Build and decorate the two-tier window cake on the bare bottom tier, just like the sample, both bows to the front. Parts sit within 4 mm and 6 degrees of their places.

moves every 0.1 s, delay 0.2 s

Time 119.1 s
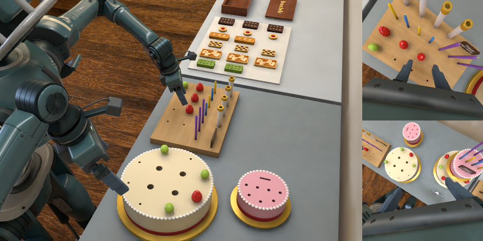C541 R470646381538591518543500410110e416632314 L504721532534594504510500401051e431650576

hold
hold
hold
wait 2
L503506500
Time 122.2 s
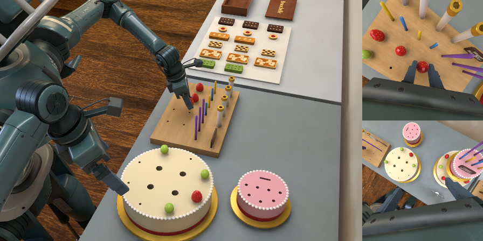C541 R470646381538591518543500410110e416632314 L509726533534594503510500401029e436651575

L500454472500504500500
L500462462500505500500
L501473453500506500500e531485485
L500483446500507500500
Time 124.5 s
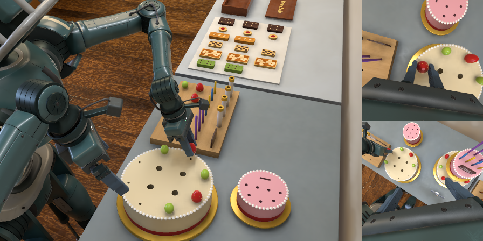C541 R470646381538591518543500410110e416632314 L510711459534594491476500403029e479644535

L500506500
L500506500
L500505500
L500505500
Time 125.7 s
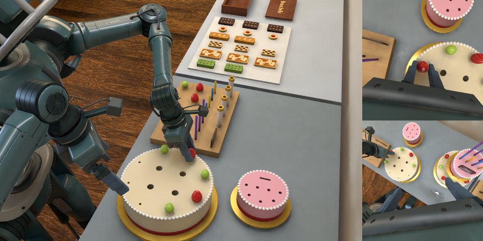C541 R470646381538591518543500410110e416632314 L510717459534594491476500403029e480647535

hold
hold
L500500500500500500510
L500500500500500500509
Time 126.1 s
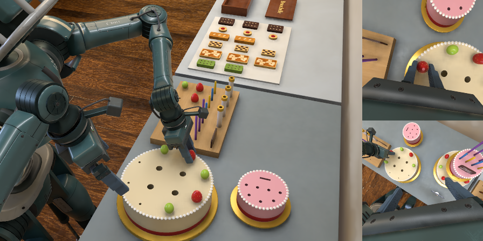C541 R470646381538591518543500410110e416632314 L510718459534594491476500403029e480648535

hold
hold
L500499500500500500506
L500491500
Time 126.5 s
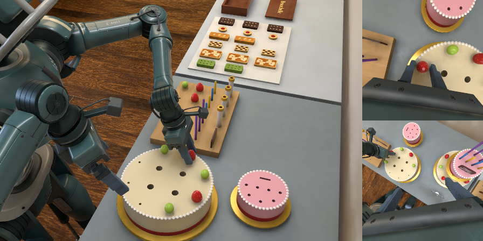C541 R470646381538591518543500410110e416632314 L510718459534594491476500403038e480648535

L500480500
L500468501
L500459503500500500506
L500464517500498500500
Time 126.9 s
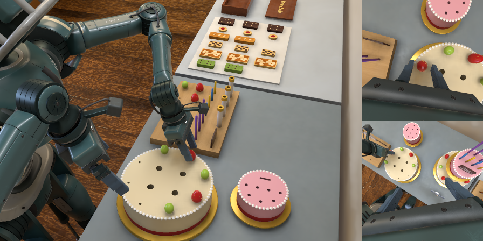C541 R470646381538591518543500410110e416632314 L510713459534594491476500403044e479646535

L499475535500495500500
L499490548500493500500e475494537
L499503552500493500500
L499509553501493501500
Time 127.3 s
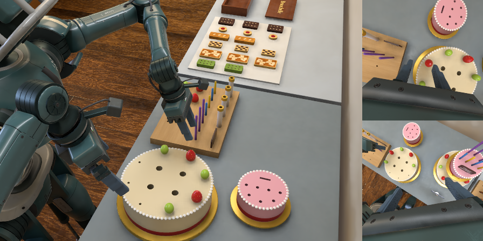C541 R470646381538591518543500410110e416632314 L509699469535593493481500402050e475639543

L499510554501493501500
L499510554500493500500
L498510554500493500500
L499510555501493500500
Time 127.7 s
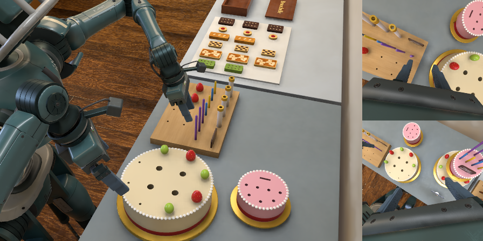C541 R470646381538591518543500410110e416632314 L509703492535594497491500400050e461641559

L499510554501493500500
L499510553500493500500
L499509554500492500500
L499509554501492500500
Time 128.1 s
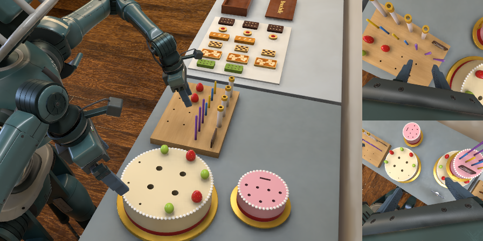C541 R470646381538591518543500410110e416632314 L508707515535594500501500400050e444646571

L498510554501493501500
L501516550500494501500
L505524545500494500500
L507528530
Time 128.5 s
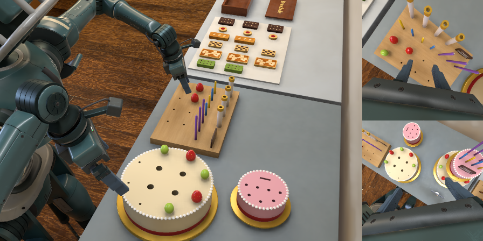C541 R470646381538591518543500410110e416632314 L507711538534594504512500401050e429649577

L509527514501498500500
L507518504
hold
L500501500
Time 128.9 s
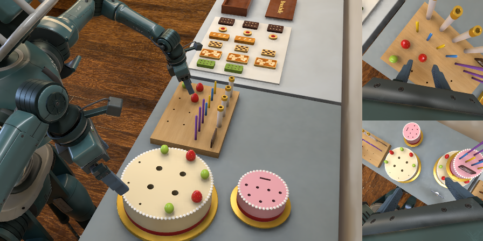C541 R470646381538591518543500410110e416632314 L510723549533594506517500401050e427650578

hold
hold
hold
hold
hold
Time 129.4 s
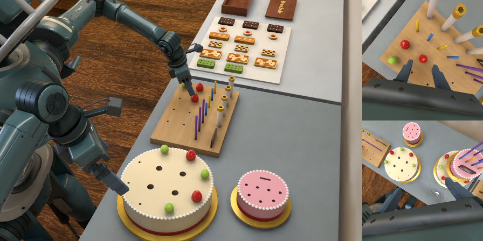C541 R470646381538591518543500410110e416632314 L510724549534594506517501401050e428651577

L503506500
L505514500e509499499
L508521500e513499497
L509524501e515500496
L507521501
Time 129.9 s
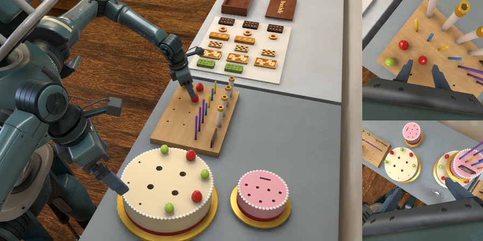C541 R470646381538591518543500410110e416632314 L511728549533594506517501401050e429651577

L505514500
L502508500
hold
hold
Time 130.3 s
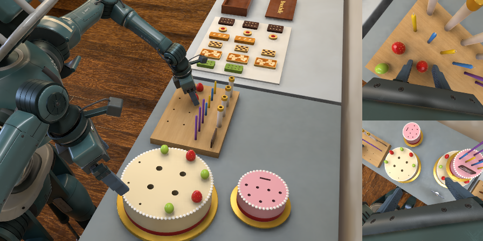C541 R470646381538591518543500410110e416632314 L514735549533594506517501401050e435651575

L500500500499500500476
hold
hold
hold
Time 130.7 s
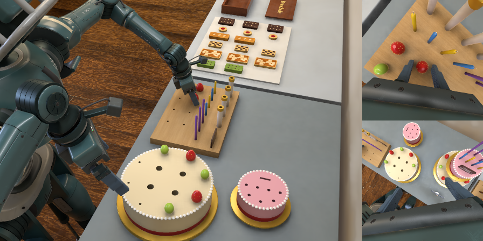C541 R470646381538591518543500410110e416632314 L514736550533594506517500401041e435651575

hold
hold
L500499500500500500495
hold
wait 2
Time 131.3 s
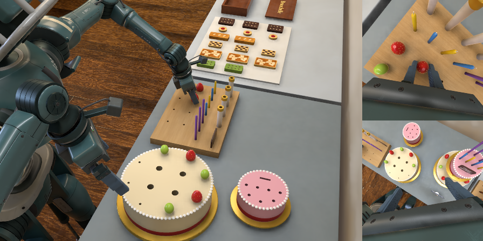C541 R470646381538591518543500410110e416632314 L514736550533594506517500401029e435651575

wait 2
L500491500
L500481500
L500471499
L498464494500501500500
L495459484500502500500
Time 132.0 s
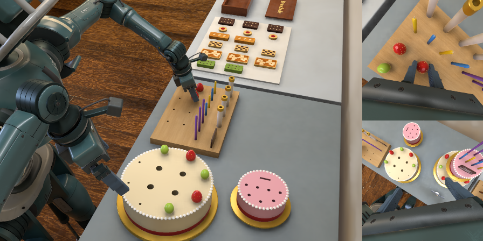C541 R470646381538591518543500410110e416632314 L514732550534594506517500401029e434651576

L491461471500504500500
L488471459500506500500
L486482451500507500500
L485488447500508500500
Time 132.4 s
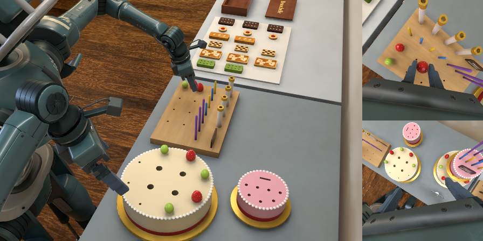C541 R470646381538591518543500410110e416632314 L512715543534594504514500401029e430649577

L484491445500508500500e522492491
L483493445500508500500
L483492446500508501500
L484493446499508501500
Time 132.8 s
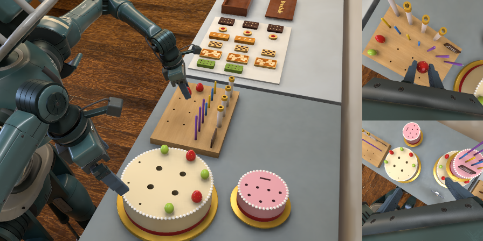C541 R470646381538591518543500410110e416632314 L506709521535594501503500400029e437647574

L484492445499508500500
L483492445499508500500e537489475
L483492446500508500500
L484492446500508500500
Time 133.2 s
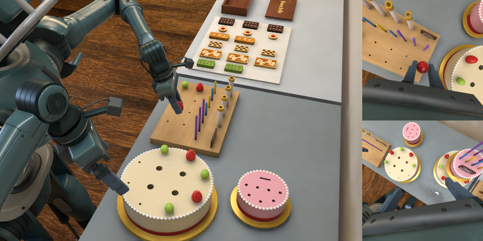C541 R470646381538591518543499410110e416632314 L499706497534594497491500400029e451644567

L483493446499508500500
L483493445499508501500e535490454
L483492446500508500500e532489451
L483491446500508500500e528491448
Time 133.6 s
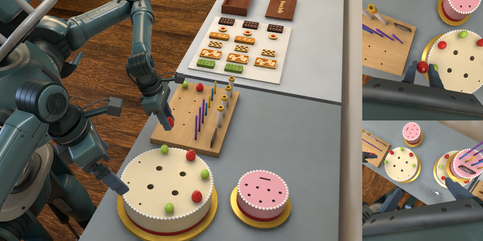C541 R470646381538591518543499410110e416632314 L492702474534594493479500402029e468640551

L484491446499508500500e522491448
L483492446499508500500
L483492446499508500500
L483494446500508500500
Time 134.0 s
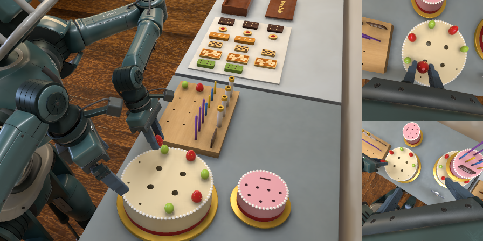C541 R470646381538591518543499410110e416632314 L485699451533594489468500405029e481635529

L484499447500508500500
L485515454499507500500
L489530464499506500500
L494535479499504500500
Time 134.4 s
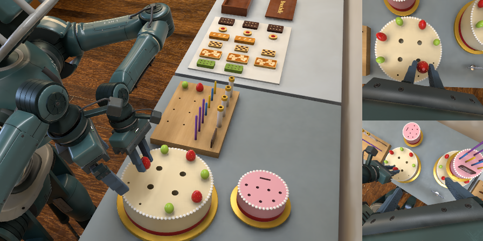C541 R470646381538591518543499410110e416632314 L479696427531594486457500410029e485634505

L498531491
L500518499
hold
L499501501
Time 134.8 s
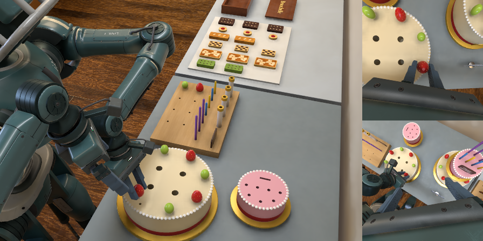C541 R470646381538591518543500410110e416632314 L476709417530594483452500412029e486641493

hold
L500500500
hold
hold
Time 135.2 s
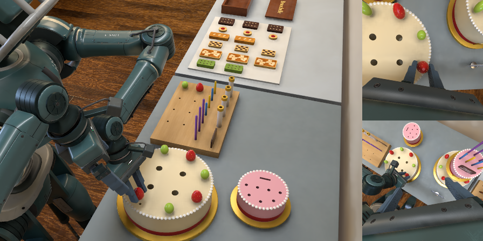C541 R470646381538591518543500410110e416632314 L475711417530594483452499412029e486642493

hold
L500501500
L500503501
L501505502
L501506502
L500506501
L500505500
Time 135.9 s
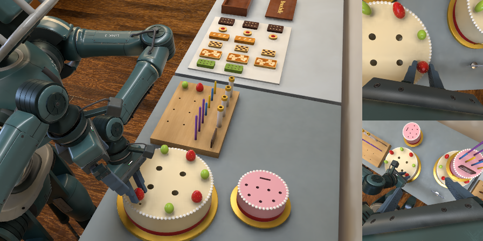C541 R470646381538591518543500410110e416632314 L476712417530594483452499412029e486643494

L500505500
L500505500
L500505500
L500506500
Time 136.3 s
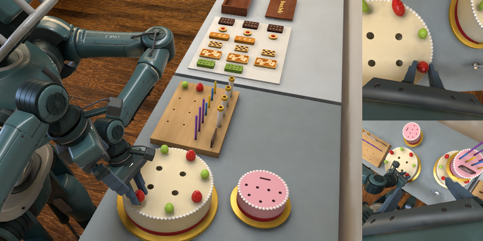C541 R470646381538591518543500410110e416632314 L476715417530594483452499412029e486644493

L500506500
L500505501
L500505501
hold
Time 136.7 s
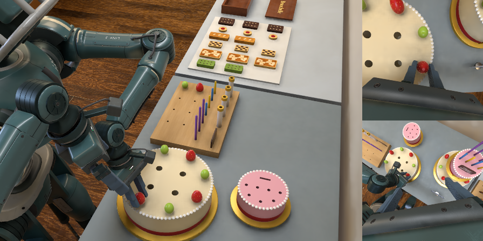C541 R470646381538591518543500410110e416632314 L476717417530594483452499412029e486646493

hold
hold
L500500500500500500510
L500500501500500500509
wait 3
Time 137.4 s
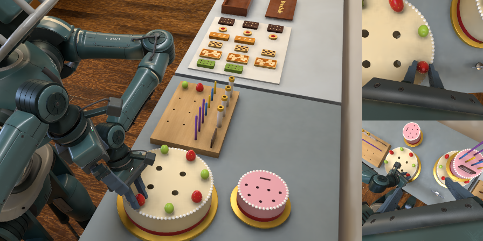C541 R470646381538591518543500410110e416632314 L476718417530594482452499412029e486646493

hold
L500500500
hold
L500496499501500500506
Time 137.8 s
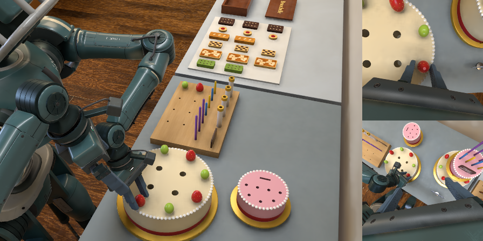C541 R470646381538591518543500410110e416632314 L476718418530594482452499412038e486646493

L500486500
L500474501500500500503
L501464504
L503465513500498500500
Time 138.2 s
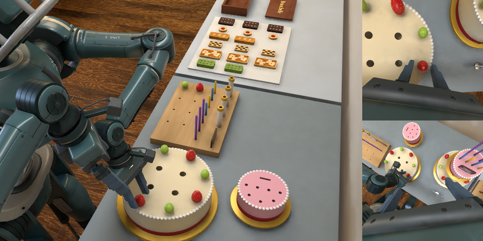C541 R470646381538591518543500410110e416632314 L476714417530594483452500412045e486645493

L509479531500495500500
L513495547500493501500
L515503553500492501500
L514505553501492500500
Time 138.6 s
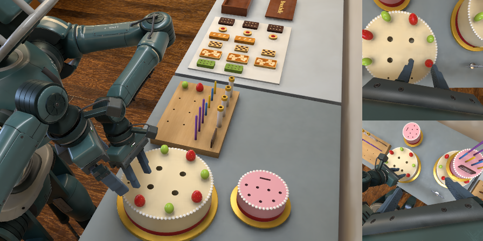C541 R470646380538591518543500410110e416632314 L478703427531594484456499410045e486637501

L514505553501492500500
L514505553501492501500
L514505554500492501500
L514505554501492500500
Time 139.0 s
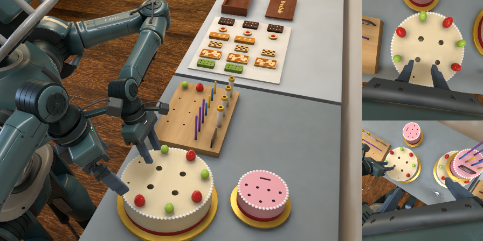C541 R470646381538591518543500410110e416632314 L484705450532594488467499406045e483638525

L512504553501492500500e470502549
L512504553501492500500e466502546
L511504554501492500500e461505546
L510505554500492500500e457507542
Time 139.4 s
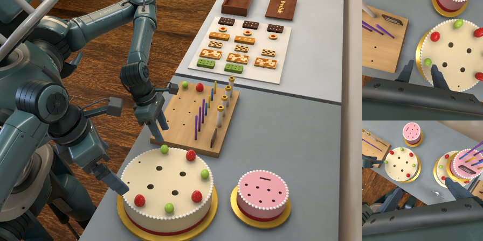C541 R470646381538591518543500410110e416632314 L489706473532594492479499402045e471640548

L509505554500492500500
L509505555501492500500
L508504555501492500500
L507504556501491500500
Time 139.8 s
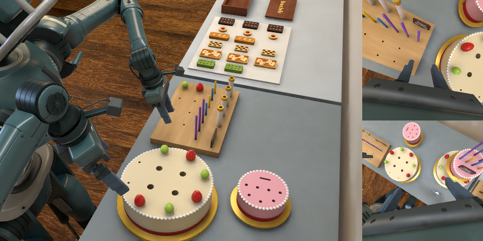C541 R470646381538591518543500410110e416632314 L493709496533594496490499401045e453643566

L505504555501491500500
L505505555501492500500
L505505555501492499500
L504504555500492499500
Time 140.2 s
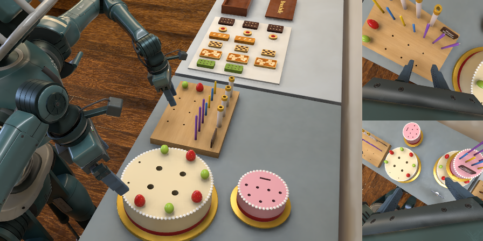C541 R470646381538591518543500410110e416632314 L495711520533594501503500400045e433647576

L503504555500492500500
L503504555501492500500
L503504554501492499500e478506500
L504508553501492499500e483506500
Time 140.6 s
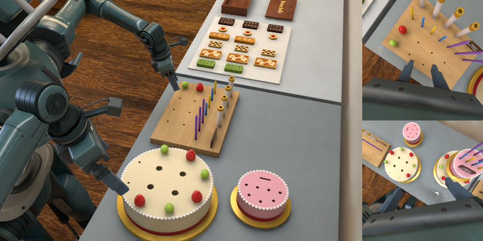C541 R470646381538591518543500410110e416632314 L497713544533594504514500401045e416650579

L507516549500493499500e493503500
L510523540500495500500e503499500
L510527524501497500500e511499499
L509522509
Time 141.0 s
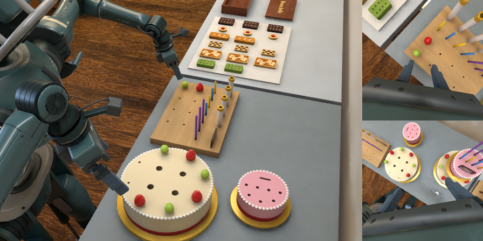C541 R470646381538591518543500410110e416632314 L499718566533594508525500403045e409652579

L505511502
hold
hold
hold
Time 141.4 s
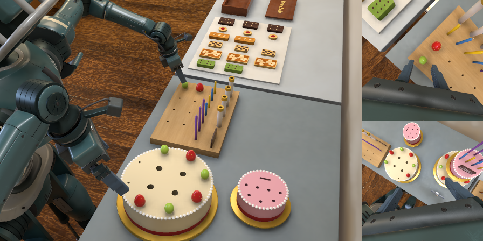C541 R470646381538591518543500410110e416632314 L502725570533594509526500404045e414652579

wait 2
L502506500
L504513500
L506519501
L507520501
L506518501
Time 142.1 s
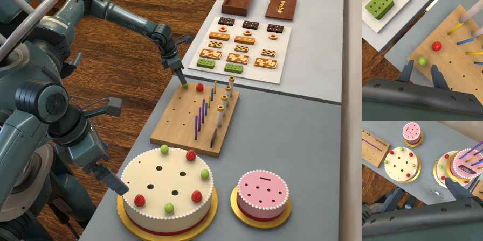C541 R470646381538591518543500410110e416632314 L502728570533594510526501404045e415651579

L505513501
hold
L501502500
L500500500
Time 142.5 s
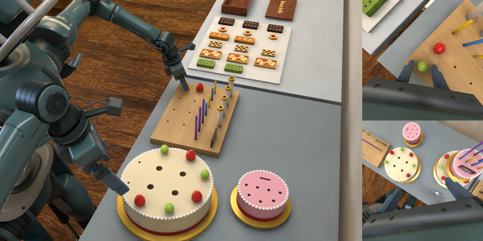C541 R470646381538591518543500410110e416632314 L505735571533594510526501404045e421651579

L500500500499500500476
hold
L500500500500500500500
hold
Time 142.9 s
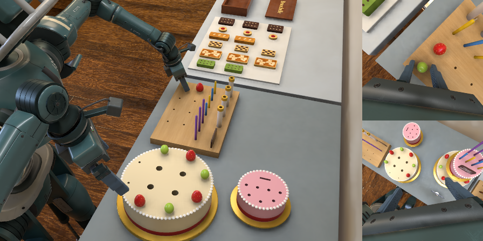C541 R470646381538591518543500410110e416632314 L505736571533594509526500404037e421651579

hold
hold
L500500500500500500496
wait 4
L500491500
L500481500
L500470499
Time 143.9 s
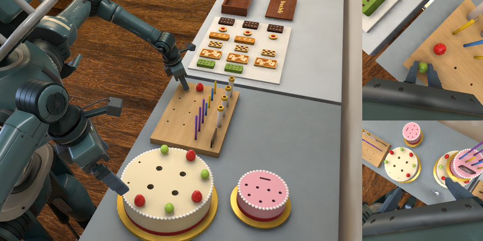C541 R470646381538591518543500410110e416632314 L505736571533594509526500404024e421651579

L499464495500501500500
L498461482500503500500
L496462468500504500500
L495472456500506501500
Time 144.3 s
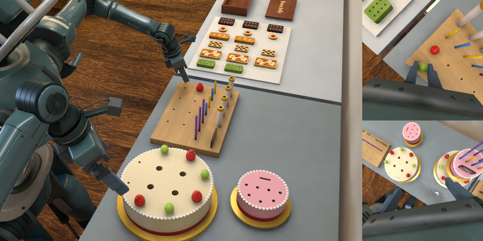C541 R470646381538591518543500410110e416632314 L505724570534594509526500403024e417651579

L494484448500508501500
L494492444500509500500
L493495443500509500500
L493495444499509501500
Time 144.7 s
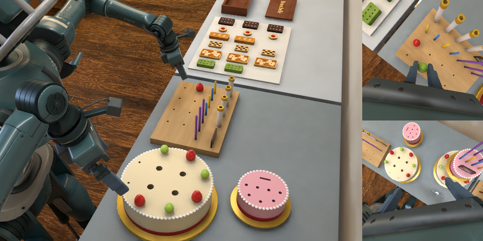C541 R470646381538591518543500410110e416632314 L503712552534594506517500401024e417650579

Re500500500 L492495443499508501500e529492494
L492495443499508500500e534490490
L493494443500509500500e538489488
L493495444500509501500e543489482
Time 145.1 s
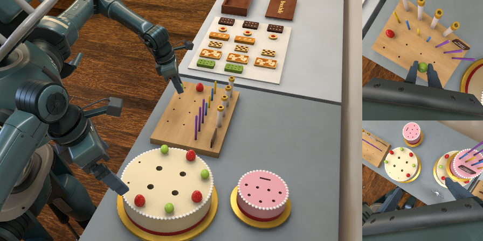C541 R470646381538591518543500410110e416632314 L500710528534594502504500400024e428648577

L492495443499509501500e544488478
L490495444499509500500e542488476
L488494444499509500500
L485494445499509500500
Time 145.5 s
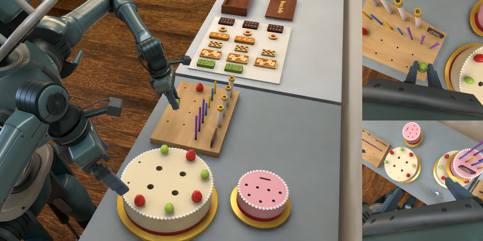C541 R470646381538591518543500410110e416632314 L497707503533594498491500400024e446643570

L483495445500509500500
L479495447500508500500e538488459
L476495448499508500500
L474494450499509500500
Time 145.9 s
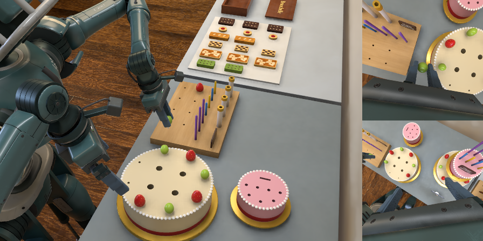C541 R470646381538591518543499410110e416632314 L491705479533594493478500402024e464639556

L471494451499509500500
L469495452500508499500
L469497453500508499500
L470504454499508500500
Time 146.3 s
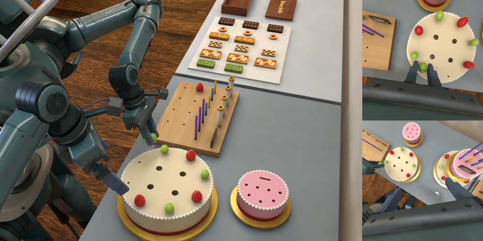C541 R470646381538591518543499410110e416632314 L480702458532594488466500406024e478635535

L473512459499507500500
L482521474499505500500
L492526489500503500500
L498518498
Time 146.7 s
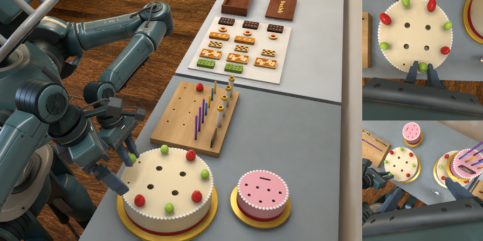C541 R470646381538591518543499410110e416632314 L468704438532594485456501410024e485635510

hold
hold
L500500500
hold
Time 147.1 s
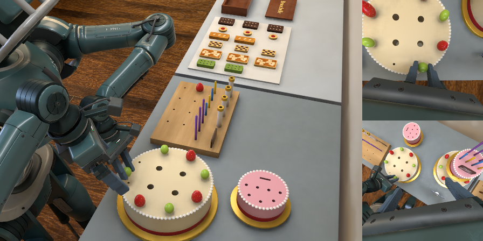C541 R470646381538591518543500410110e416632314 L466711435532594484454500411024e486640505

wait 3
L501501500
L501504500
L500506500
L499506500
L500505500
